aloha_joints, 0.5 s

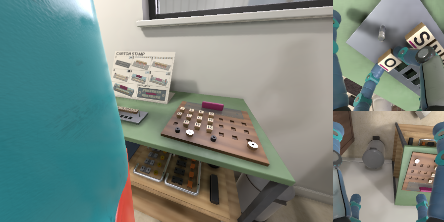R joints 99 38 -52 83 102 -116 -19, 450 -108 410, -1 0 -100, 0 100 0, 126, tips 0 -73 123, 72 0 123, 0 72 123, -72 0 123. L joints 47 121 -120 109 -64 20 13, 82 641 29, 1 -1 -100, 75 67 0, 20, tips 0 18 123, 75 0 122, 0 -16 124, -85 0 118. Torso joints 472. Base. Head 60 30. Camera 122 78 291, 43 75 -50, 87 -50 0
[0.822, 2.107, -2.094, 1.907, -1.111, 0.341, 0.224, 0.16, 0.000, 0.018, 0.123, 0.075, 0.000, 0.122, 0.000, -0.016, 0.124, -0.085, 0.000, 0.118, 1.726, 0.662, -0.903, 1.450, 1.773, -2.016, -0.331, 1.00, 0.000, -0.073, 0.123, 0.072, 0.000, 0.123, 0.000, 0.072, 0.123, -0.072, 0.000, 0.123, 0.472, 0.000, 0.000, 0.000, 1.046, 0.524]

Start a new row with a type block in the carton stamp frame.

[0.844, 2.214, -1.987, 2.012, -1.256, 0.470, 0.375, 0.28, 0.000, 0.025, 0.123, 0.088, 0.000, 0.115, 0.000, -0.024, 0.123, -0.091, 0.000, 0.113, 1.726, 0.662, -0.903, 1.449, 1.773, -2.016, -0.333, 1.00, 0.000, -0.073, 0.123, 0.072, 0.000, 0.123, 0.000, 0.072, 0.123, -0.072, 0.000, 0.123, 0.472, 0.000, 0.000, 0.000, 1.045, 0.524]
